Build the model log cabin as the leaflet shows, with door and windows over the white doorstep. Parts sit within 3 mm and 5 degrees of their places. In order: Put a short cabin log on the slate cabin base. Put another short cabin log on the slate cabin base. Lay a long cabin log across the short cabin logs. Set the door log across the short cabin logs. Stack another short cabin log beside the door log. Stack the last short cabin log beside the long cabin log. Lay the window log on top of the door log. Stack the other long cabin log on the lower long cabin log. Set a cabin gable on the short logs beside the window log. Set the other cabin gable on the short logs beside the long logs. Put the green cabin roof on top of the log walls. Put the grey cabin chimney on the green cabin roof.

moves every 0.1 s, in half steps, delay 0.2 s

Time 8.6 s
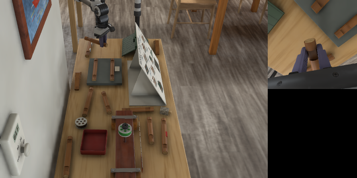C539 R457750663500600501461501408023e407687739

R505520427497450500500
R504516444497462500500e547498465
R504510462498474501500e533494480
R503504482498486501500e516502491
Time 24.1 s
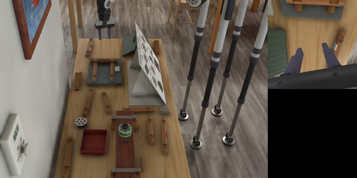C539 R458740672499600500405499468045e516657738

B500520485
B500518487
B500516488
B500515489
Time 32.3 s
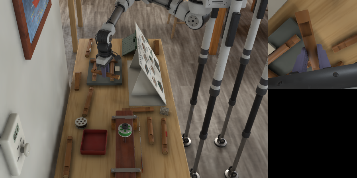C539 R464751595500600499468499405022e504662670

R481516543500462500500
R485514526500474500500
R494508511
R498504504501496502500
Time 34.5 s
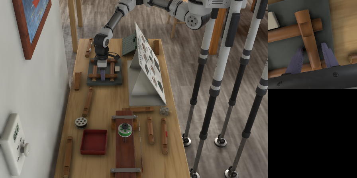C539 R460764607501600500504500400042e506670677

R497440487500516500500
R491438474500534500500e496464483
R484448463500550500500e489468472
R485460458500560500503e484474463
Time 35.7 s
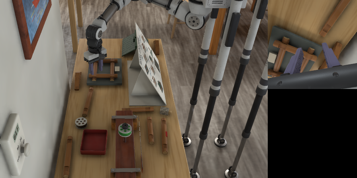C539 R452742586500600500418500443045e500658658

R478496459500560500500e488498452
R482492460500554500500e490500458
R487492469500542500500e494498468
R493494480500530500500
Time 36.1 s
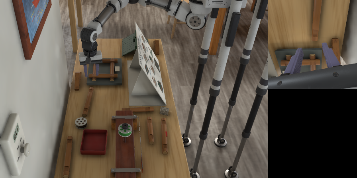C539 R447740577500600500401500486045e497658648

hold
R500500497500504500500
hold
hold
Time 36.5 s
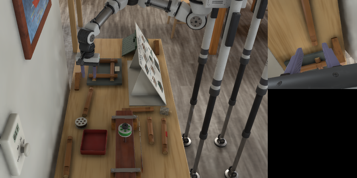C539 R446739573500600500400500505045e497657645

R498516491
R498534483
R498554473
R497566469e488536465
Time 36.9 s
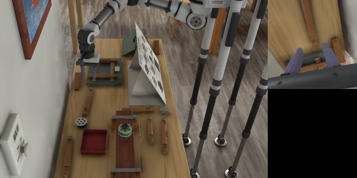C539 R446742572500600500400500505045e496660643

R498572470e490538464
R499572474e492540470
R498568483
R496560490
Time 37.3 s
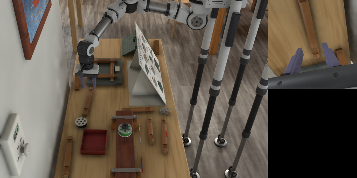C539 R445756565501600500400501505045e493669636

R499546496
R499532498498500501460
R502518499498500501460
R500510500500500500460
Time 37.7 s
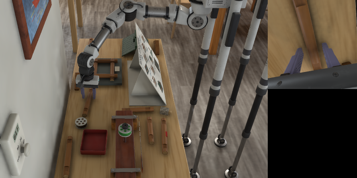C539 R445768563500600500400500505045e493676633

hold
R500500500500500500460
hold
hold
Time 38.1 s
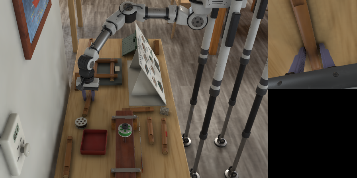C539 R445770563500600500400500505023e493677633

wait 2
R500480500
R501456502e501468504
R499432508e505452515
R501422520e507450526
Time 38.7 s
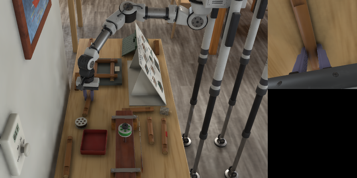C539 R445768563500600500400500505022e493676634

R505430549500498500500e510454552
R506448577e516456571
R505464601500496500500e522466587
R506478614502494499500e529474591
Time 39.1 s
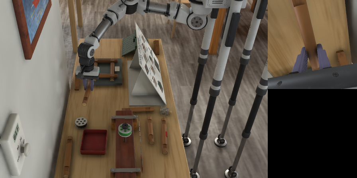C539 R445753569500600500400500505022e494665640

R507488618e533478590
R507494618500496500500e536480585
R504500618500494500500e538490581
R504506618502494499500e540494574
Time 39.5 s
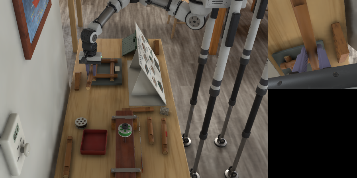C539 R447747595499600500400499501022e502657665

R503512611502496499500e538500565
R501514599500496500500e534502555
R499512575
R499510551500498500500
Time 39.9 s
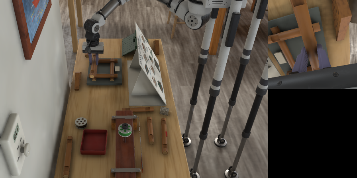C539 R447749620500600500400500497022e511657679

R501506526
R499502508
hold
hold
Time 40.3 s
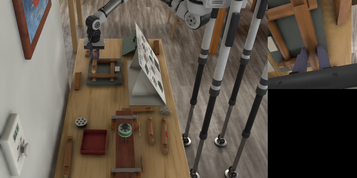C539 R447751630500600500400500496022e513658683

R500516503
R498530507
R497534505
R498528501
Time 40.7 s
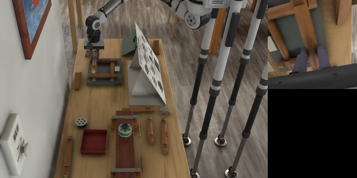C539 R447753630500600500400500496022e513661683

R500524500500498500500e493510495
R500520500e496504495
R501518502
R500516500500500500520
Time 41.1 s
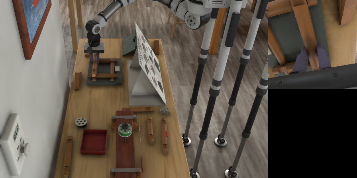C539 R446759631500600500400500495022e511663683

hold
hold
R500498500
hold
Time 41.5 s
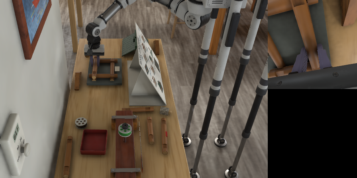C539 R446762631500600500400500495038e511665682

hold
hold
R500476500
R502450496
R512430474e506458495
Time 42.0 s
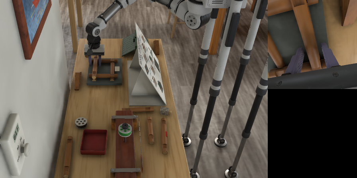C539 R447761631500600500400500495042e512663683

R525424447500502497500e504446483
R536428419
R544438401500502500503e490480477
R549446392500502500500e484490472
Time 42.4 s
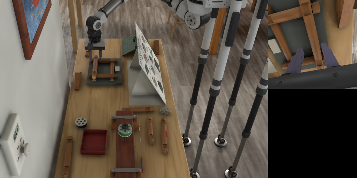C539 R450746623500600500400500496042e512654680

R549454389e476506466
R548458384499502498500
R547464383
R544466380500502500500
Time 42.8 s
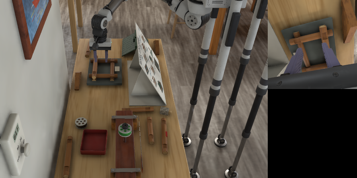C539 R461735599500600500400500497045e508653672

R542468380e464508425
R537472378500502500500
R537476378499502498500
R540478378499502498500e478496398
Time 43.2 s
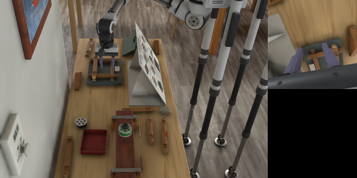C539 R471727573500600500400500499045e500654655

R546482379500502500500e486492398
R560488385500502500500e492494402
R576494395500502500500e498496412
R592498410e504492422
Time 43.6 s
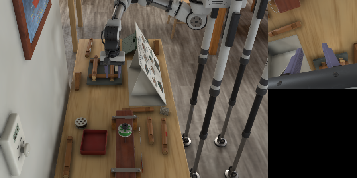C539 R480723547501600500400501500045e497653633

R603502424498502501500e507494431
R614508439e509494440
R620514449499502498500e511494443
R622520458e513498441
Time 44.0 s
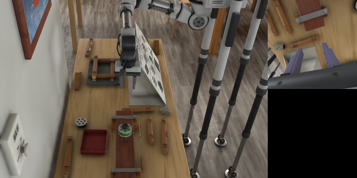C539 R501723528500600500400500502045e498651617

R620526462499502498500e515502437
R612540467500504500500e515510434
R594552472e515520434
R561554482e509522455
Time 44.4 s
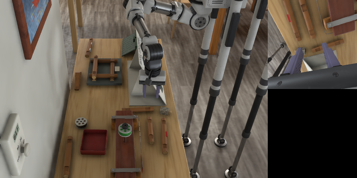C539 R528728519500600500400500504045e501652603

R529546491499500498500
R510528496
hold
hold
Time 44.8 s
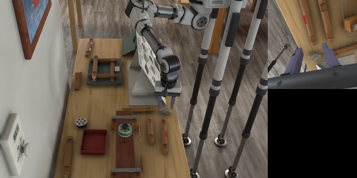C539 R539738516500600500400500505045e502655596

hold
hold
R500516494
R500536484
R499556477e505530472
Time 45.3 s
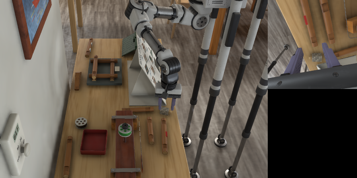C539 R539739516500600500400500505045e502657595

R498566473e507536468
R499572474e507544468
R499572477e508544469
R500568484
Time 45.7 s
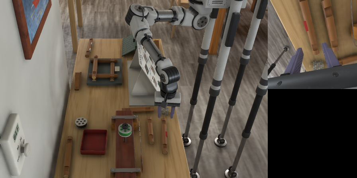C539 R539752511501600500400501505045e503665589

R501560492
R499546496
R499532498500500500460
R500518500500500500460
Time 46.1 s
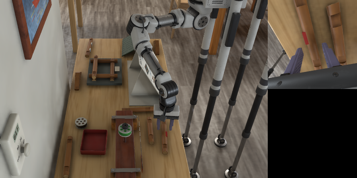C539 R539766508501600500400501505045e504674585

R500510500500500500460
hold
R500500500500500500469
hold
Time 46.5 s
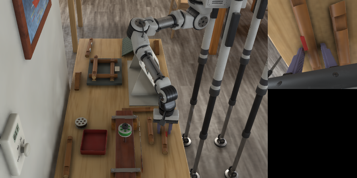C539 R539770508501600500400501505024e505676584

hold
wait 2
R500478500e500480503
R498452501e500464506
R493422504e496452517
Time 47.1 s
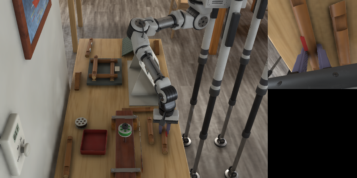C539 R539770508501600500400501504022e505676584

R481402509e491446532
R459394517500498500500e488440545
R440398525
R428404530500498500500
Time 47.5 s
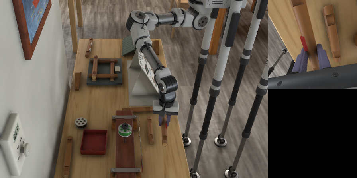C539 R536751509500600500400500504022e503662591

R418412534e487460564
R412422539e490462564
R410430546501498502500e491468566
R412442560e484494577
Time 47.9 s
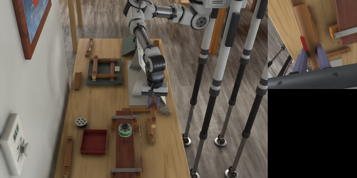C539 R520731516501600499400501503022e500653605

R415456576500498500500e482508589
R424472592500498500500
R433486603
R444500609501498502500e502498604
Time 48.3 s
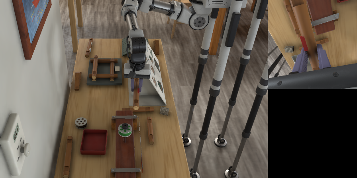C539 R501719530500600499400500501022e497653624

R450512614e509500606
R460520616502498499500e514508605
R466528617502498499500e519514605
R470532615500498500500e526516604
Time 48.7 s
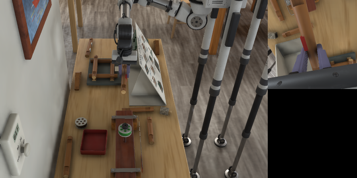C539 R488720554500600500400500500022e498653648

R473536616500498500500e534514600
R474540617e538516594
R473542616500498500500e543520590
R476544613e545524583
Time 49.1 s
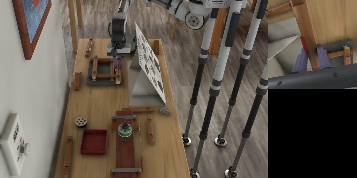C539 R482727580500600499400500499022e505657670

R476546613501498502500e547524576
R478550612501498502500e549524569
R479552610e551526565
R481552604500498500500e548526556
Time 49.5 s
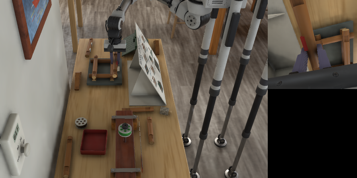C539 R476737605500600500400500497022e516662688

R483550594e543526547
R488540571e533518532
R491526548
R495514525
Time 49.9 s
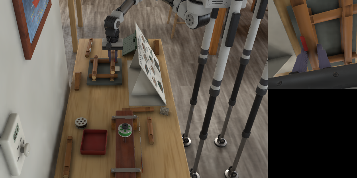C539 R472748626500600499400500496022e525668698

hold
hold
hold
R501520504
